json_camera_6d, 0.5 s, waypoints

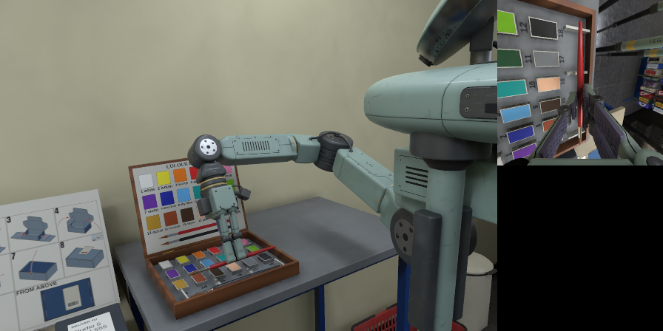R -35 197 772, 29 93 -22, 43 -33 -84, 9. Base. Camera 422, -6 -98 -20
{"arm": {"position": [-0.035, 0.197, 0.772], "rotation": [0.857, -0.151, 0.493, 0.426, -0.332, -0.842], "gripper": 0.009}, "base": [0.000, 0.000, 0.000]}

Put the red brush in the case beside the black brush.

{"arm": {"position": [-0.039, 0.214, 0.773], "rotation": [0.866, -0.148, 0.478, 0.413, -0.329, -0.849], "gripper": 0.005}, "base": [0.000, 0.000, 0.000]}
